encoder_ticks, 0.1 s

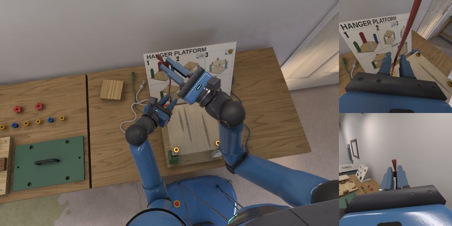R joints -36 27 136 9 -63 164, 503 129 1406, 71 68 18, 65 -73 23, 14. L joints 8 1 135 45 -87 147, 511 118 1127, 65 -62 -44, -69 -72 0, 25. Torso joints 717. Base. Camera 175 172 1940, 33 -5 -94, -16 -99 -1
1639,2356,3592,2150,1333,3911,14,2141,2063,3588,2563,1061,3724,25,717,0,0,2048

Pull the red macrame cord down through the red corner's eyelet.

1639,2356,3592,2150,1333,3911,11,2142,2063,3588,2563,1062,3723,0,717,0,0,2048
